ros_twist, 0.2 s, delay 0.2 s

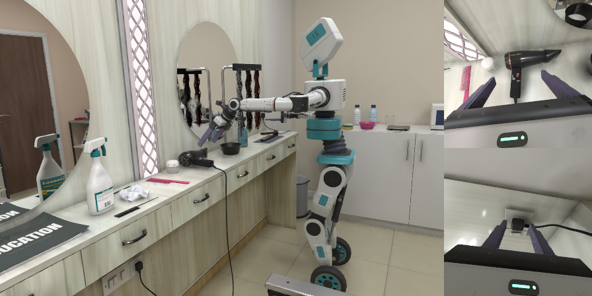R 592 -604 1020, 94 35 1, 1 -1 -100, 62. L 553 556 1016, 66 -1 -75, -7 -100 -5, 128. Base. Camera -230 2031 1332, 42 -88 -21, -91 -42 -5

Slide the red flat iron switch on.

right_twist: {linear: {x: -0.152, y: -0.014, z: 0.012}, angular: {x: -0.52, y: 0.04, z: 0.23}}
right_gripper: {position: 0.062}
left_twist: {linear: {x: 0.000, y: 0.000, z: 0.000}, angular: {x: 0.00, y: 0.00, z: 0.00}}
left_gripper: {position: 0.128}
cmd_vel: {linear: {x: 0.000, y: 0.000}, angular: {z: 0.00}}
